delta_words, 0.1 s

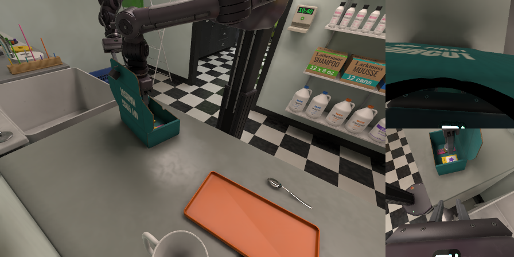R -297 325 837, 32 82 -48, -84 0 -55, 30. L -166 385 614, 0 100 0, -67 0 74, 44. Base. Camera 475, 6 62 78, 100 -9 0

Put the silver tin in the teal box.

R right 0 tipaway 0 L left 3 down 40 near 3 tipaway 0 close 8 B500500500
